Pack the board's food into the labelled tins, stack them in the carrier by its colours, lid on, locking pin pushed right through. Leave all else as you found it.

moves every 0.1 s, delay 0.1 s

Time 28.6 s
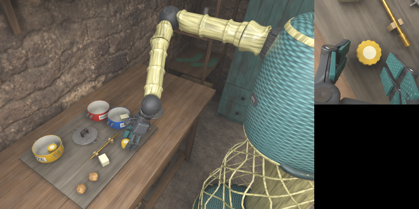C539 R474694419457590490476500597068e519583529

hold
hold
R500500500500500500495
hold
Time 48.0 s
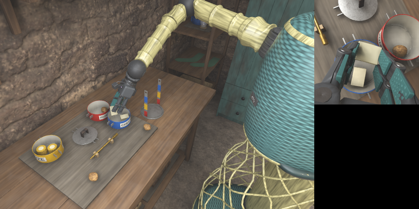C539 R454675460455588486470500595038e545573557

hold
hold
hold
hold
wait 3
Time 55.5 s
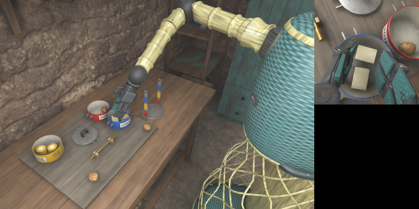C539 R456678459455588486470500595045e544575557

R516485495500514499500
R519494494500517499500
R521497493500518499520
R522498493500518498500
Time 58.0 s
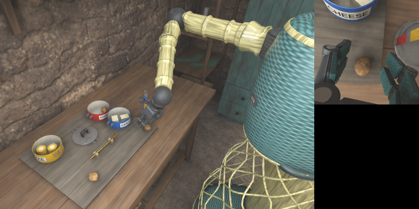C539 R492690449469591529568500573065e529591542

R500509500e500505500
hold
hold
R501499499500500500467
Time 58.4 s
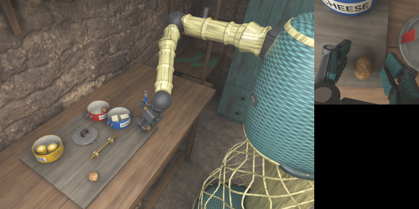C539 R492694449469591529568500574065e529592542

hold
hold
hold
R500500500500500500496
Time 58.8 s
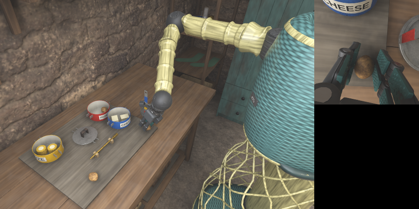C539 R493694449469591529568500574034e529592542

hold
hold
hold
R500487499
R498474500
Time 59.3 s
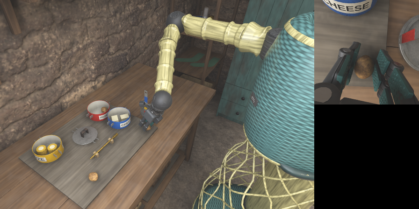C539 R493693449469591529568500573034e529591542

R488466504498500498500
R475466508497499497500
R463470512495499495500
R456476515494499494500e511488511
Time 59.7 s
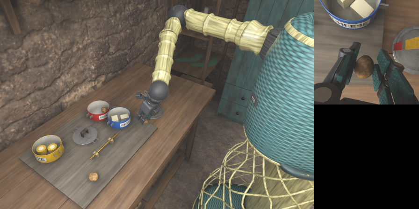C539 R485679452472592525567500574034e533582546

R452479516494499494500e508493508
R452483517494499495500
R451489517495499495500
R450496517495499495500
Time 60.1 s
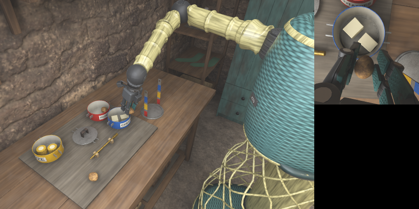C539 R465671459481597517566500575034e534579548

R450503517495499495500
R450508517495499495500e489512489
R453510516495500496500
R459511515496500497500
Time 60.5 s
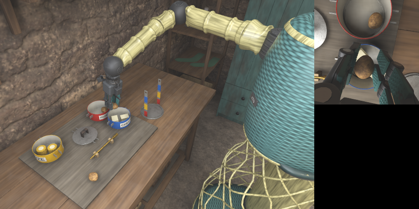C539 R443673465490599509565500576034e529583543

R469509511497499498500
R478506507498499498500
R489503502
hold
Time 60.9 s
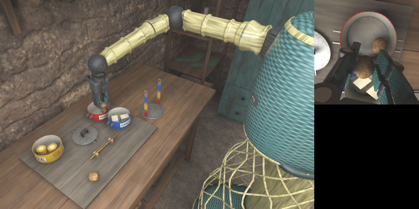C539 R430676470495600504565501576034e526586538

R501500500
hold
hold
hold
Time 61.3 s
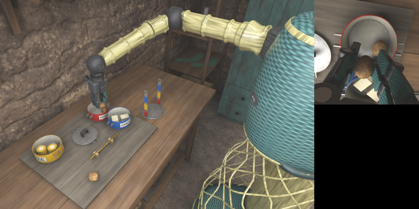C539 R430676470494600504565501576034e526586538

R500508500
R501517500501501500500
R501522500
R500520499
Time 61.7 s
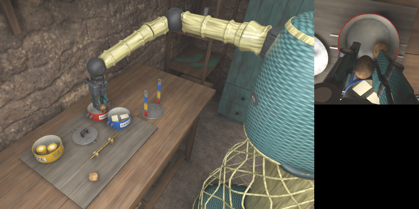C539 R430683470494600505566500576034e525588537

R500515499
R500511499
R501507500
R501503500500500500510
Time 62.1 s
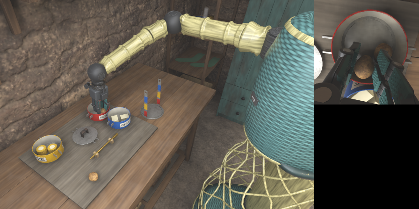C539 R430688470494600505565500576034e525591536

R500499500500500500506
hold
R500499499
hold
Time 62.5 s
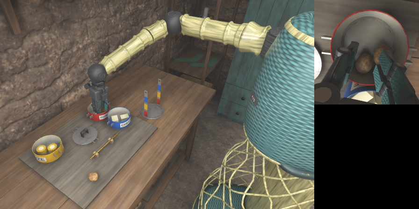C539 R430688470494600505565500576040e525591536

hold
hold
hold
hold
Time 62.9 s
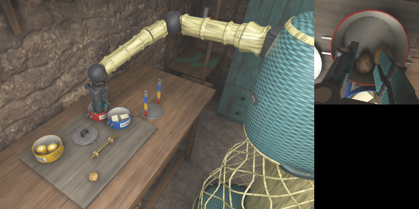C539 R430688470494600505565500576040e524591536

hold
hold
R500488500e502498503
R501476498
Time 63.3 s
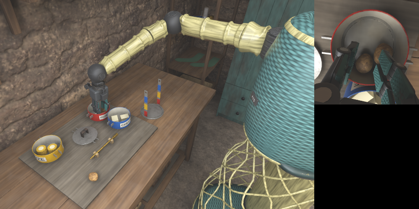C539 R430686470494600505565500576040e525590537

R502469487501499501500
R503469474502497503500
R504478461503496504500
R504487452504496504525
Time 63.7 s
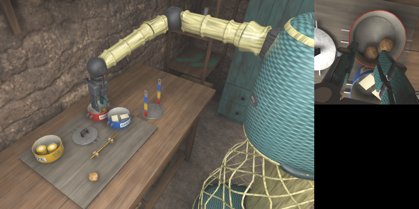C539 R432675460490599507563501578040e523584534

R505492448505495505500
R505492448505495506500e482495473
R506492449504495506500
R506494448504495505500
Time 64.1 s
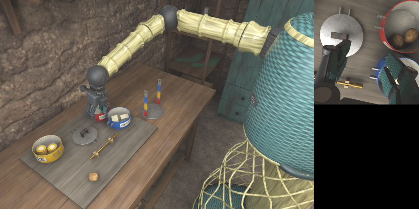C539 R434671438481597513557500582065e516581523

R506496449504495505500
R506497448503495505500
R505500448503495505500e484499465
R505502448503495505500e484504463
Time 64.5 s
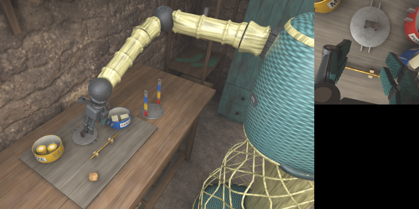C539 R437670416473595516551500586065e508579507

R505505448503496506500
R505506449503496506500
R507510449503495506500
R506509450503495506500
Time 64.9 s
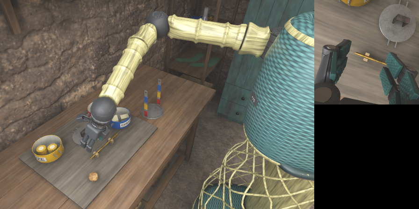C539 R439673394463591519545500589065e502580489

R505509453502495505500
R504507458502496505500
R504506469501497504500
R503504479501498503500
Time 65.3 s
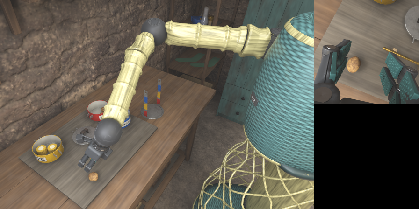C539 R442676376456588519540500592065e499582473

R501502490
hold
hold
hold
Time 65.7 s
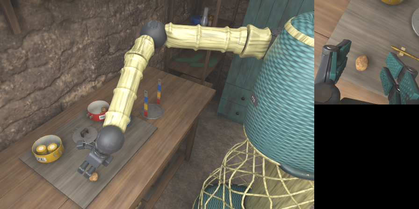C539 R442677373455587519539500592065e499583471

hold
R499512500500496500500
R499525500500492499500
R500531501500493499500
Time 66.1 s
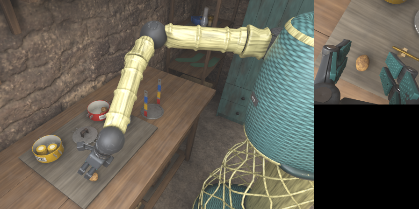C539 R442682373454587517533499594065e499585471

R499528500
R500523499
R501517500
R500508500
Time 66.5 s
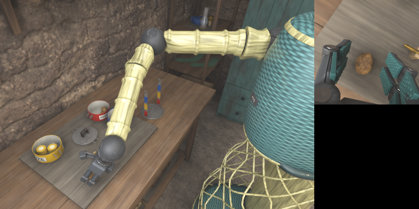C539 R441692373454587515531499595065e499591470

hold
hold
R501500499500500500467
hold
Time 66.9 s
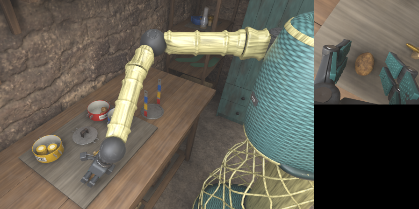C539 R441693373454587515531500595065e499592470

hold
hold
hold
R500499500500500500497
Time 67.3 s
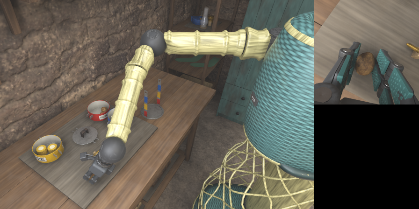C539 R441693373454587515531500595033e499592470

hold
hold
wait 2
R501487500
R500474502
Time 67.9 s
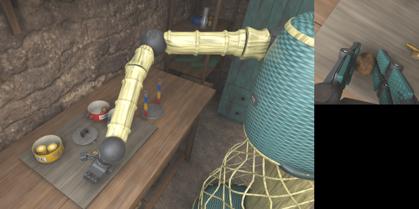C539 R441691373454587515531500595033e499591470

R498466514500498500500
R496468528500496500500
R493473541500495500500e509481546
R492479548500494500500
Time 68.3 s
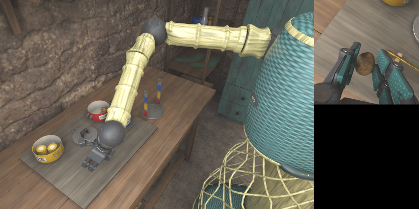C539 R440678384453587513526500597033e501581483

R492482551500494500500
R492482551500493500500
R492484551500493500500
R492487552500493500500
